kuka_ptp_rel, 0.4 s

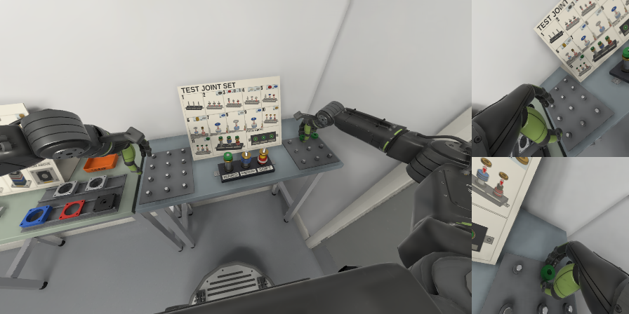R joints 76 57 -85 73 61 -51 41, 611 -433 832, -1 -1 -100, 96 -27 0, 32, tips 15 23 124, 24 70 125, 6 69 125, -10 40 66, -21 39 60. L joints 106 62 -100 128 65 -72 66, 449 210 969, 1 -1 -100, -100 8 -1, 53, tips 15 -13 124, 24 -81 126, 6 -81 125, -10 -40 66, -21 -39 59. Torso joints 364. Base. Head -10 48. Camera 100 -14 1331, 66 -12 -75, -17 -98 0

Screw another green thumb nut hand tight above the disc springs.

R: GRIP(25.4)
R: SET_thumb({thumb_x 0.2, thumb_y -2.5, thumb_z 0.1})
R: SET_index({index_x 0.0, index_y -5.6, index_z 0.1})
R: SET_middle({middle_x 0.0, middle_y 0.8, middle_z 0.2})
L: GRIP(53.4)
